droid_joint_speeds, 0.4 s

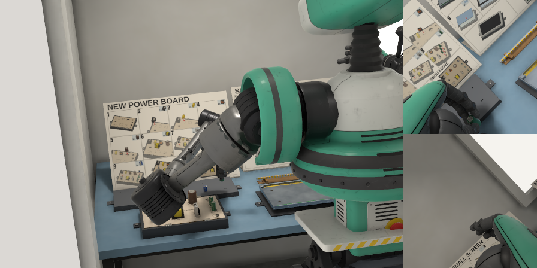R joints 19 17 5 133 34 -55 80, 528 -167 1207, 56 83 -5, 82 -56 11, 96, tips 15 -12 123, 21 106 124, 4 106 125, -13 107 122, -28 104 102. L joints 21 49 -22 119 37 -73 27, 488 227 894, 1 0 -100, -98 18 0, 3, tips 15 -38 124, 24 -57 126, 6 -56 125, -10 -41 57, -22 -42 51. Torso joints 276. Base. Camera -989 482 1505, 94 -13 -31, -16 -99 -6

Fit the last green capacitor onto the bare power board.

[0.00, 0.00, 0.00, 0.00, 0.00, 0.00, 0.00, 0.00, 0.000, 0.000, 0.000, 0.000, 0.000, 0.000, 0.000, 0.000, 0.000, 0.000, 0.000, 0.000, 0.000, 0.000, 0.000, -0.15, 0.44, 0.17, -0.18, 1.51, 0.31, -1.89, 1.00, 0.000, 0.000, 0.000, 0.000, 0.000, 0.000, 0.000, 0.000, 0.000, -0.002, -0.004, -0.001, 0.000, 0.000, 0.000, 0.000, 0.000, 0.000, 0.000]
